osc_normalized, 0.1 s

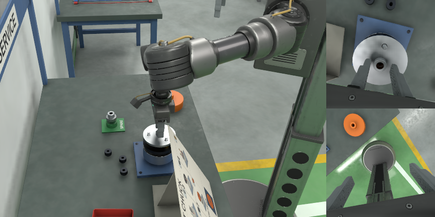R 300 -101 410, 0 0 -100, 0 -100 0, 110. L 392 348 139, 0 0 -100, 43 -91 0, 38. Base. Camera 130 1256 957, 21 -76 -61, -96 -29 3

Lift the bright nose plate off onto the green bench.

[0.000, 0.000, 0.000, 0.000, 0.000, 0.000, -1.00, 0.001, 0.000, -0.011, 0.000, 0.000, 0.000, 0.30, 0.000, 0.000, 0.000]
